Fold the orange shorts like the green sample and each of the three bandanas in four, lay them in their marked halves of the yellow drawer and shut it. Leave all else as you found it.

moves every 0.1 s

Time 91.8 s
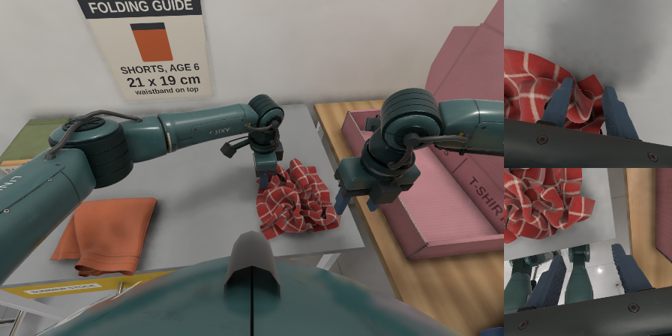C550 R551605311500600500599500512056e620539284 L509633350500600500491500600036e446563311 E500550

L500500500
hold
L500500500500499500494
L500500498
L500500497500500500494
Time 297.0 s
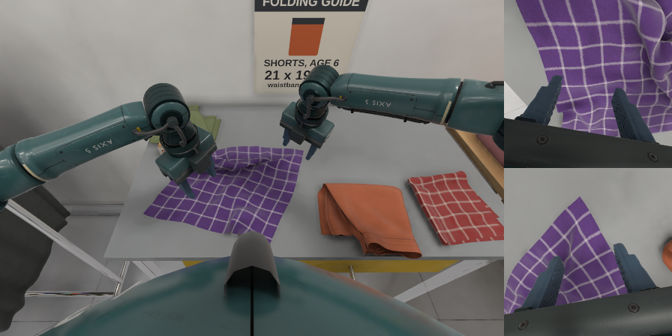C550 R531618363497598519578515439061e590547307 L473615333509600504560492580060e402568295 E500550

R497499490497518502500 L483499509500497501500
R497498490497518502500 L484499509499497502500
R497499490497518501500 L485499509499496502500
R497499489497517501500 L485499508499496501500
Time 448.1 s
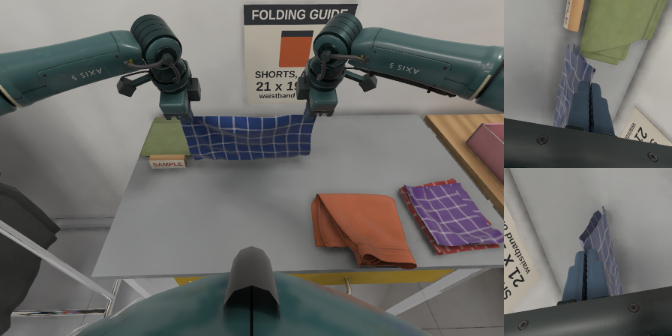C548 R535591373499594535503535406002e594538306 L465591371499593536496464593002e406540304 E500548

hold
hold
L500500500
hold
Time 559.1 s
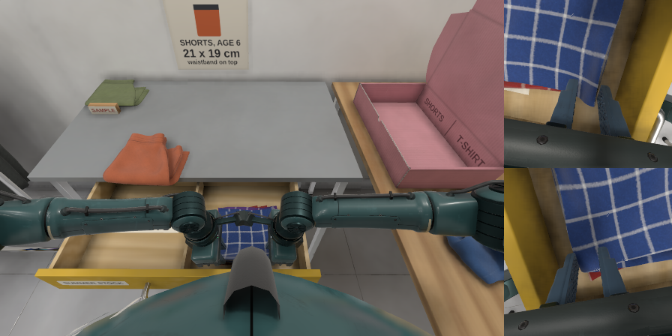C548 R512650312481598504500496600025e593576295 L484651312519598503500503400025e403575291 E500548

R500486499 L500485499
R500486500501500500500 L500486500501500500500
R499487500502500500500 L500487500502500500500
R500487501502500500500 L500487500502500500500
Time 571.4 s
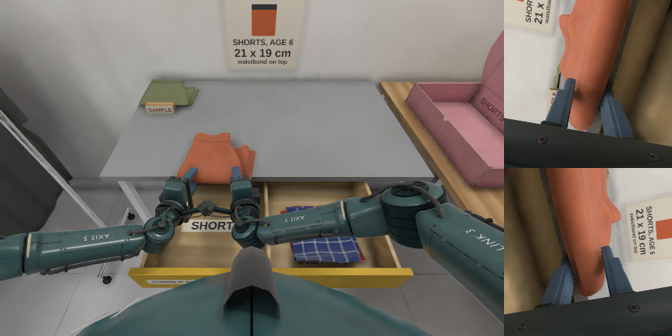C548 R489632363481524595500403524030e565582301 L463633362519524595500597476031e395582279 E500548

L500500500500500500497
R500500500500500500497
L500500500500500500497
R500500501500500500497
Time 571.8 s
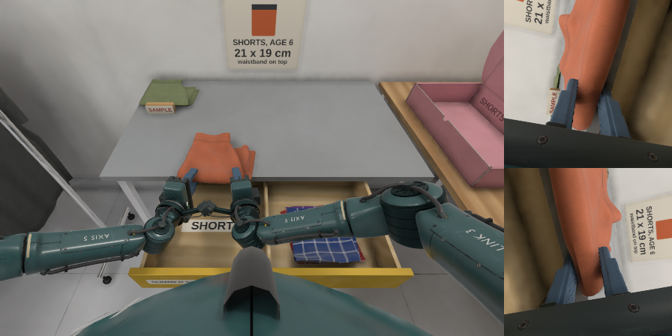C548 R489633363481524595500403524024e565582301 L463633362519524595500597476025e395582279 E500548

L500500500500500500497
R500499501500500500497
L500500500500500500497
R500498501500500500497
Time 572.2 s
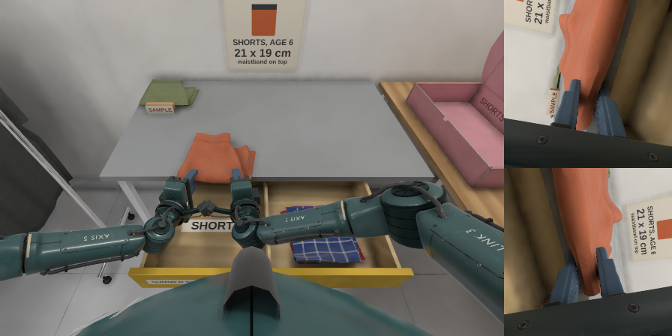C548 R489633362480524595500403525019e565582301 L463633362519524595500597476019e395582279 E500548

L500499500500500500497
R501499501500500500497
L500500500500500500497
R501500501501500500497
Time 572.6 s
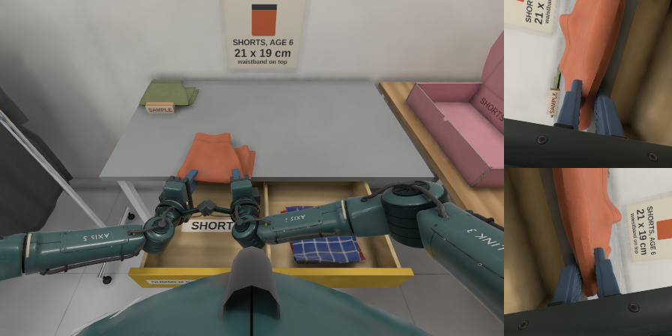C548 R489632363480524595500403525015e565582301 L463633362519524595500597476016e395582279 E500548

hold
hold
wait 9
R500500499499500500495 L499499498499500500495
R500499496498500500500 L499498496498500500500
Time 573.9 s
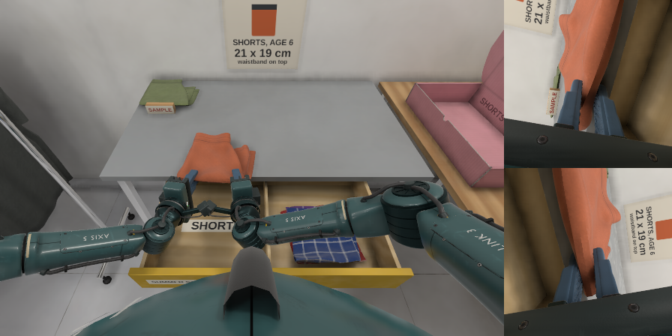C548 R489632363480524595500403524013e565582301 L463633362519524595500597475015e395581278 E500548

R500497493497501500500 L500496493497500500500
R501495491496501500496 L500494491496500500500
R501493490495500500500 L499493491495500500495
R500493491494500500500 L499492491495500500500
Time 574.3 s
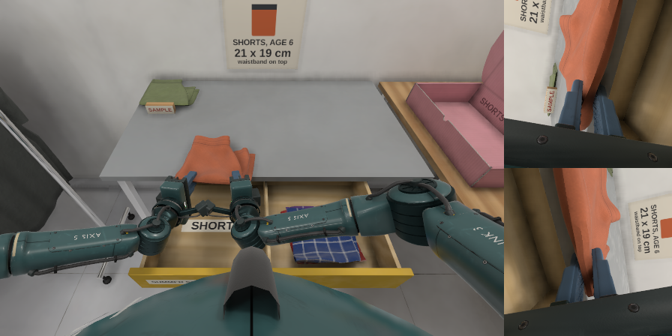C548 R489630359480529594500405530012e568581301 L463631358519529594500595470014e392579278 E500548

R500492492493501500500 L499491491494500500500e493488502
R500490493493501500500 L500490492493500500500
R501489493492500500500 L500489493492500500500
R500489493492500500500 L500489493492500500500
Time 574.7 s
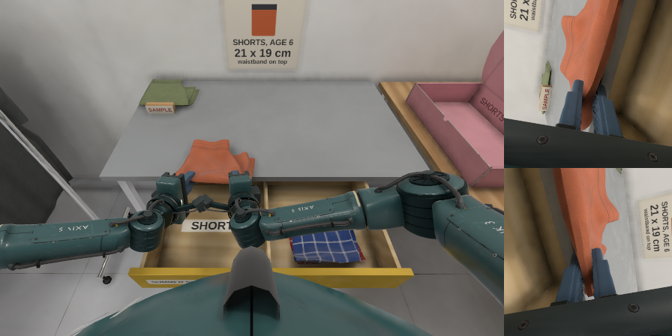C548 R489626356481539590500408540011e570578303 L463627355519539590500592461013e389574278 E500548

R500488493492500500497 L500488493492500500505
R500488494492500500497e504488506 L500488493492500500500
R501488495492500500500 L500487494492500499500
R501488495492501500500 L500488495492500500505
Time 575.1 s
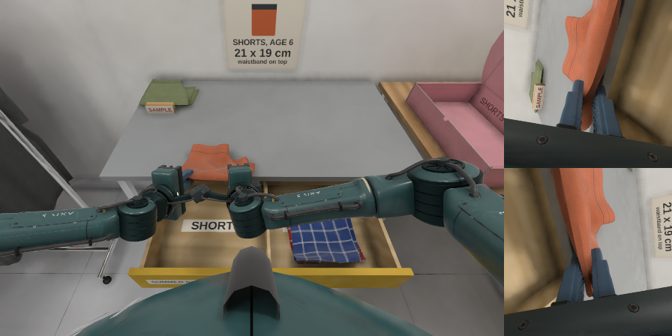C548 R489621353480550585500414551010e573573305 L463621352519549585500586450013e386568279 E500548

R500488495492501500500 L500488495492500500500
R500488495493500500500 L500488494492500500500
R500488495493500500497 L500488495492500500500
R500488494492500500500 L500488495492500500500
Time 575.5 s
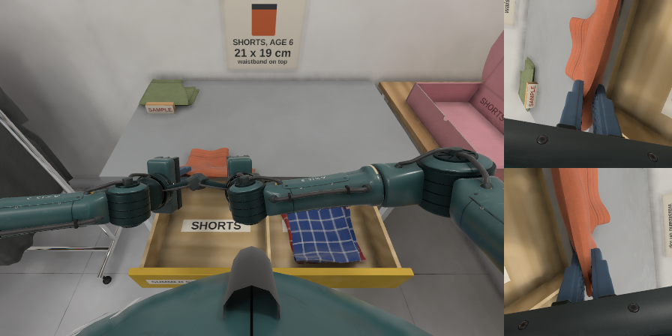C548 R489616351481559579500420560010e574569306 L463616350519559578500580440012e385563280 E500548

R500488495492500500500 L500487495493500500500
R500488495492500500500 L500487495493500500500
R500488496492501500500 L500488495492500500505
R500487496492500500500 L500488495492500500500
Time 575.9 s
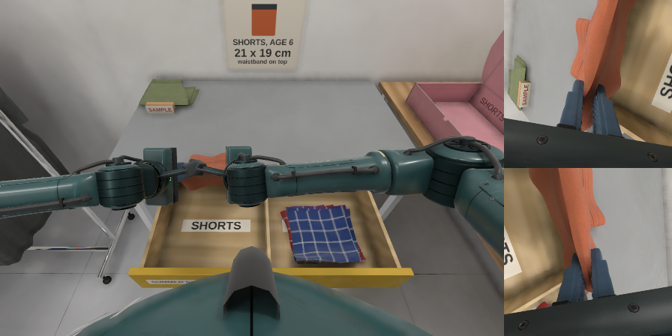C548 R489610349481568571500428569009e575565308 L463611348519567571500573431012e384557281 E500548

R500487496492500500500 L500487496492500500500
R500487496492500500500 L501487496492500500500
R500487496492500500500 L500487496492500500500
R500488496492500500500e499488504 L500487496492500499500e500485503
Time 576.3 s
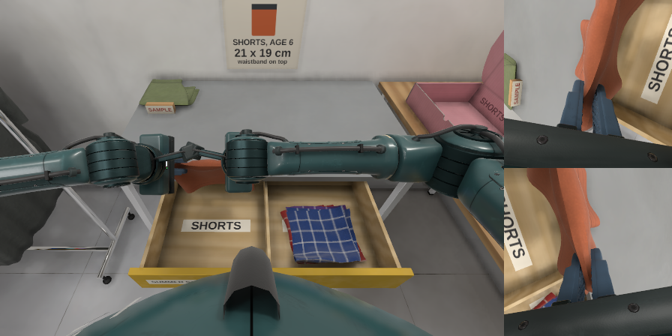C548 R489605347481576562500436577009e575562309 L463606346519575563500564423012e383553283 E500548

R500488497492500500500 L500487497492500499505
R500487497492501500500 L500487497492500500500
R500487497492501500500 L500487497491500500500
R500487497492500500500 L500487497491500500500
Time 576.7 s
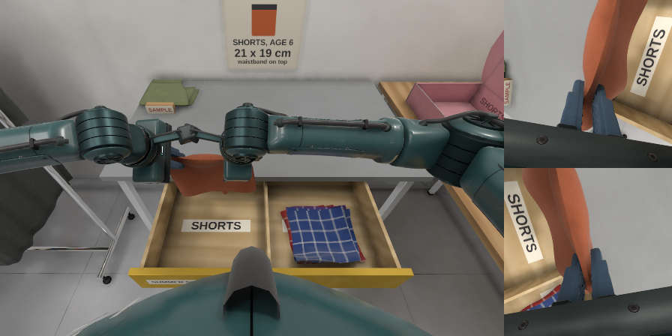C548 R489600345481583553501446584009e575557310 L463600345519583553500554416012e384547284 E500548

R500488497492500500500 L500488497492500500500
R500489498493500500500 L501489497494500500500
R500491499494500500500 L501491498495500500500
R500493499496500500500 L500493499496500500500
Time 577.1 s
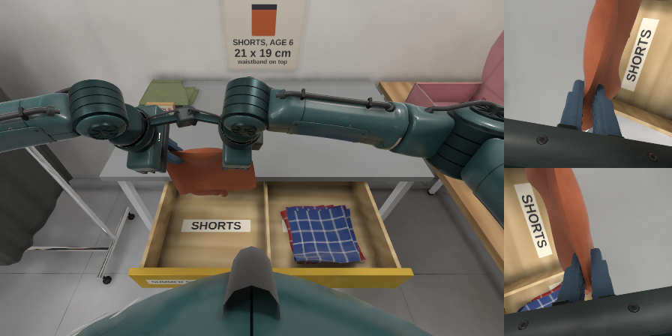C548 R489595345481588544500455589009e574555311 L463596344519587545500546411012e384544286 E500548

hold
hold
hold
hold
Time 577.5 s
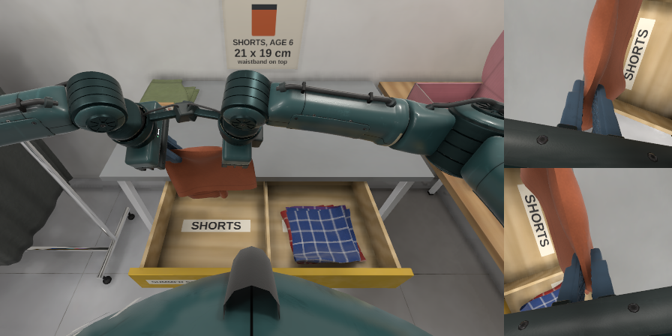C548 R489594344481588543500456590009e574554311 L463595343519588543500544410012e385544286 E500548

hold
hold
hold
hold
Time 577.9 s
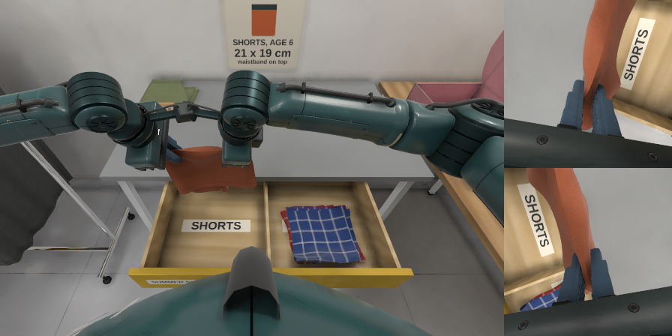C548 R489594344481588543500456590009e574554311 L463595343519588543500544410012e385544286 E500548

hold
hold
hold
hold
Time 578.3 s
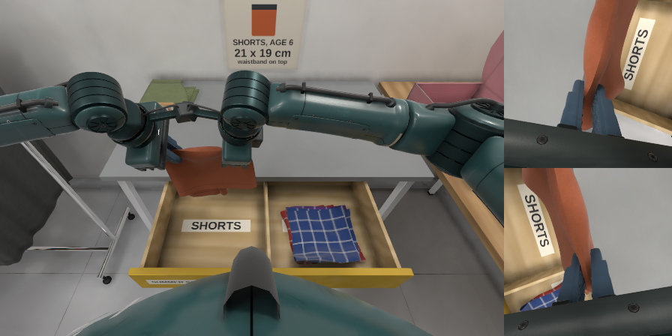C548 R489594344481588543500456590009e574554311 L463595343519588543500544410012e385544286 E500548

hold
hold
hold
hold
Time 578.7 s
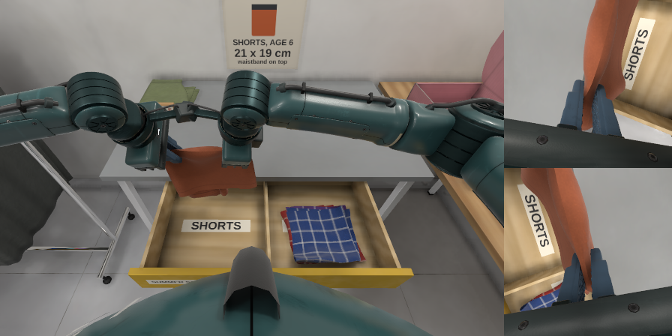C548 R489594344481588543500456590009e574554311 L463595343519588543500544410012e385544286 E500548

hold
hold
hold
hold
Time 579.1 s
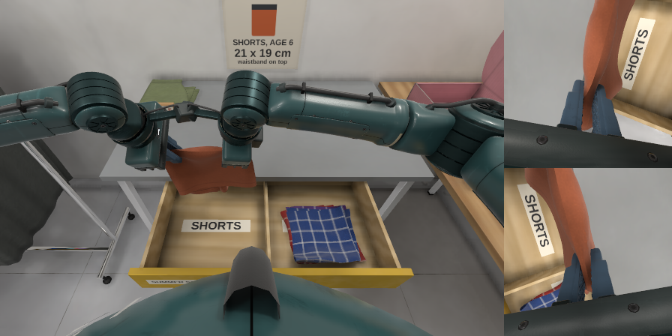C548 R489594344481588543500456590009e574554311 L463595343519588543500544410012e385544286 E500548

hold
hold
hold
hold
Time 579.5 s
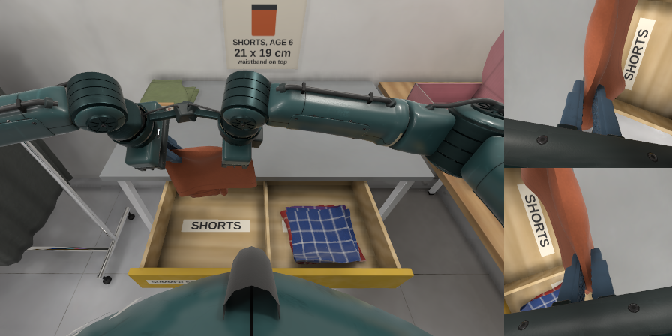C548 R489594344481588543500456590009e574554311 L463595343519588543500544410012e385544286 E500548

hold
hold
hold
hold
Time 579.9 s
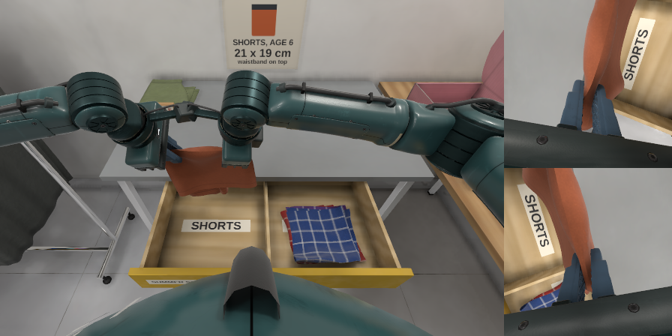C548 R489594344481588543500456590009e574554311 L463595343519588543500544410012e385544286 E500548

hold
hold
hold
hold
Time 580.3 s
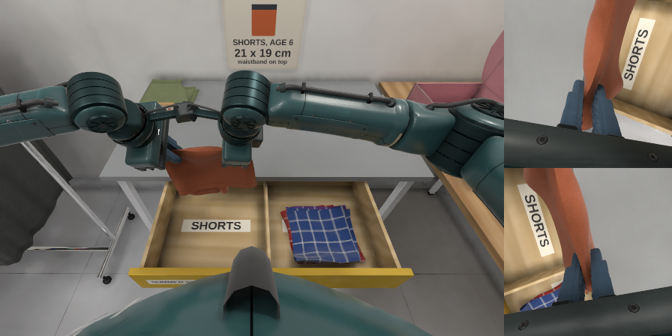C548 R489594344481588543500456590009e574554311 L463595343519588543500544410012e385544286 E500548

hold
hold
hold
hold
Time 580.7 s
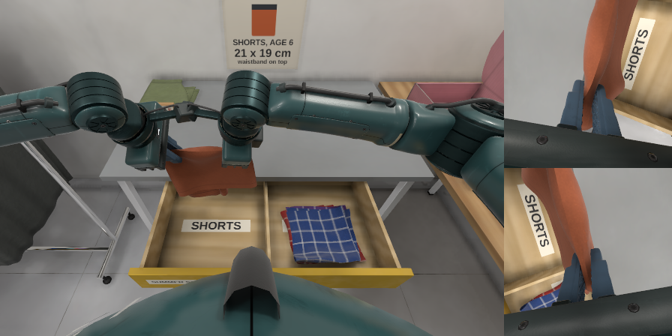C548 R489594344481588543500456590009e574554311 L463595343519588543500544410012e385544286 E500548

R500502500 L500501500
R500504500 L500504501501500500500
R499507501501500500500 L500507501
R499508502502500500500 L499509502502500500500
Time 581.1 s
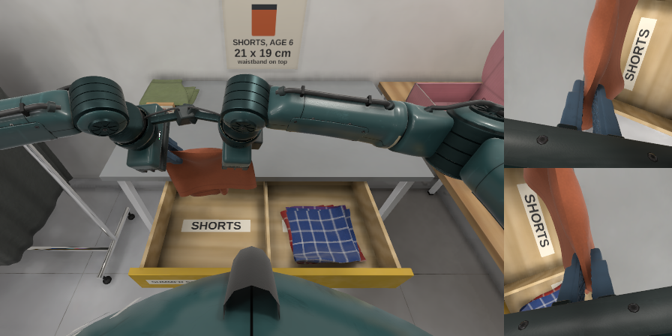C548 R489596345481588543500456590009e574555311 L463596344519588544500545410012e385544286 E500548

R499510502502500500500 L499510502502500500500
R499511502502500500500 L499511502502500500500
R499511502502500500500 L499511503502500500500
R500511502502499500500 L499511503502500500500
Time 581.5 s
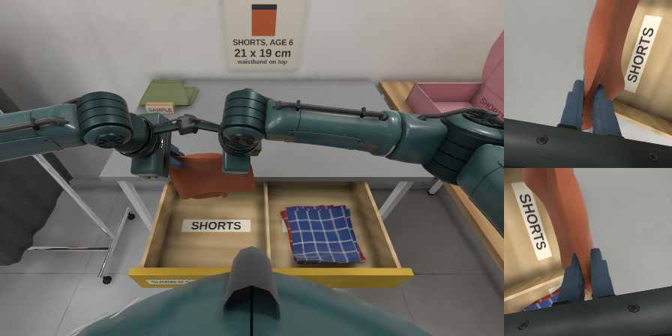C548 R489601345481587546500453588009e574558310 L462601345519587546500547412012e385547285 E500548

R500510503502499500500 L499510504502500500500
R500511503502500500500 L500511504503500500500
R500511504503500500500 L500511504
R500510504503500500500 L500510504503500500500
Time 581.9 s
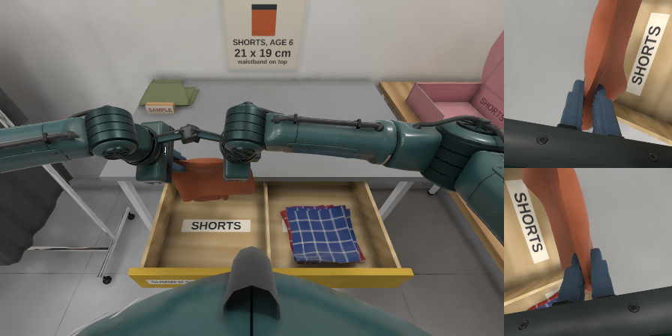C548 R489605347481586548500451587009e574560310 L462605346519585549500550413012e385549285 E500548

R500510505503500500500 L500510505503500500500
R500510506503500500500 L499510506503500500500
R500510507503500500500 L499510507503500500500
R500509507503500500500 L499510507503500500500
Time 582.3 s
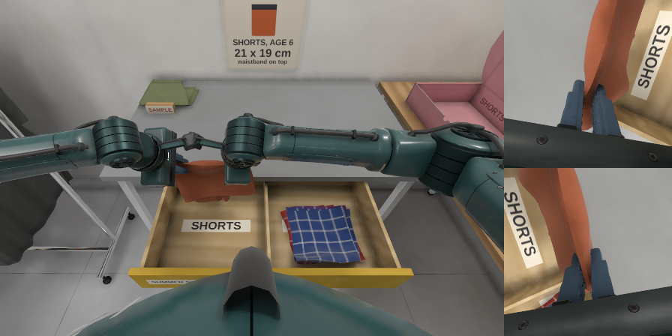C548 R489609349481583552500447585009e573562309 L462610349519583553500554416012e385552285 E500548

R500510507503500500500 L500509507503500500500
R501510507503500500500 L500509507503500500500
R501510506503500500500 L500510506503500500500e502502502
R500510504503500500500 L500510504503500500500
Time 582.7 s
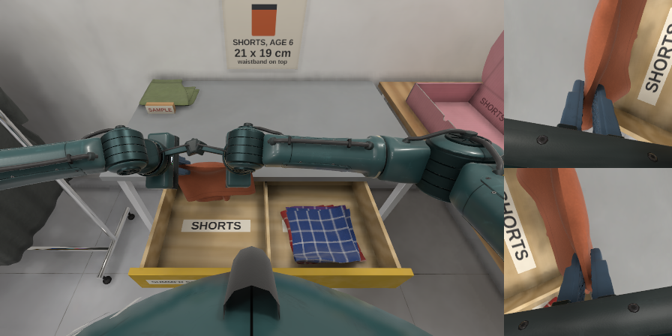C548 R489614352481581556500443582009e573564308 L462615352519581556500557418012e386554286 E500548

R500510502503500500500e499502499 L499510503503500500500
R500510501503500500500 L499510501503500500500
R500511500 L500511500
R501512499502500500500 L500512499502500500500
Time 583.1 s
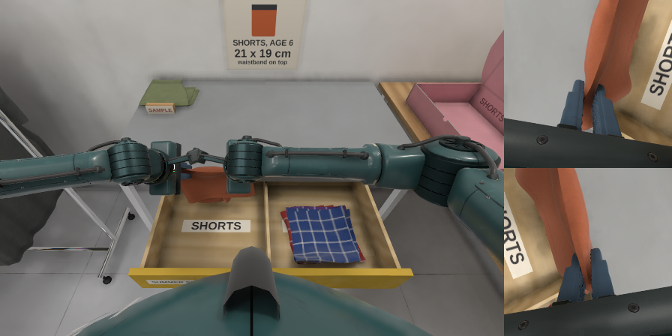C548 R489619353481579559500440580009e573566308 L462619352519578559500560420012e387556286 E500548

R501511499503500500500 L500511499502500500500
R500510498503500500500 L499510498503500500500
R500509496502500500500 L500509496503500500500
R500508493502500500500 L500508493503500500500
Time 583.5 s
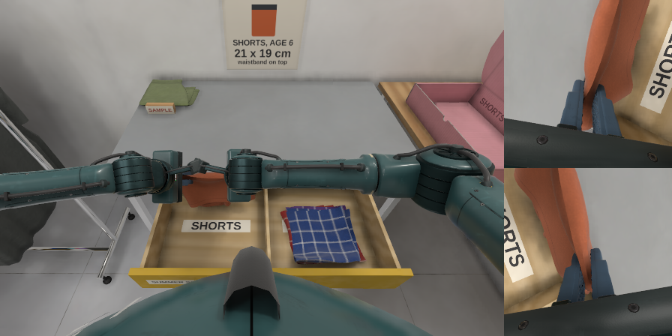C548 R489623352481577561500438578009e573569306 L462624352520576562500563422012e387560285 E500548

R501507491503500500500 L500507491502500501500
R500506490503500500500 L499507490502500501500
R500507489503500500500 L499508489503500500500
R500508489 L499507490503500500500
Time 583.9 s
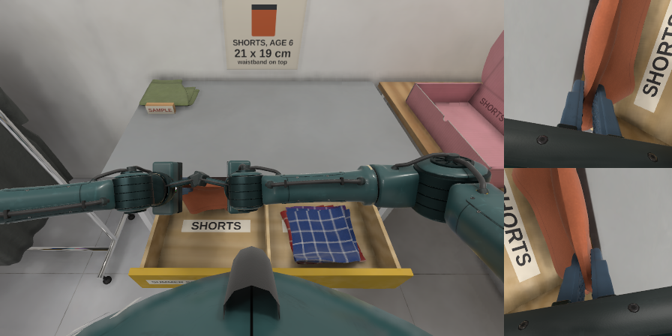C548 R489626348481574564500435576009e573572305 L462627347519574565500566425012e386562282 E500548

R500508490502500500500 L500507490502500500500
R501508491503500500500 L500508491502500500500
R500508492 L500509492502500500500
R500508493502500499500 L500509493502500500500
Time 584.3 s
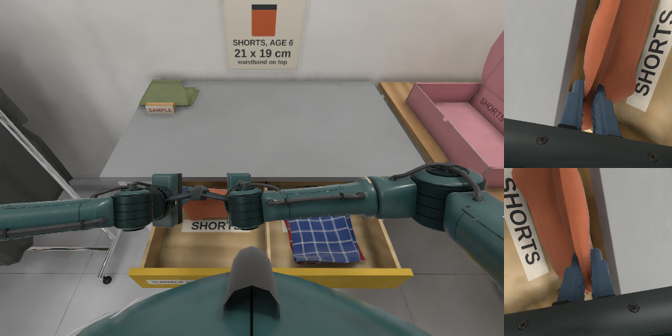C548 R489630344481572567500432574009e573575303 L462630344519572567500568427012e386565280 E500548

R500509493502500499500 L500509493
R500509492502500500500 L500509493502500500500
R500509493 L500508493
R501508494502500500500 L500508494502500500500
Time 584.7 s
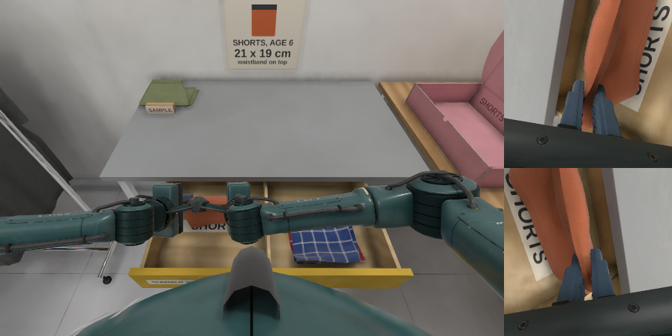C548 R489633341481571568500430572009e573578302 L462634340519570569500570429012e386568278 E500548

R501506496 L500506496
R500504497 L500505497
hold
R500501499
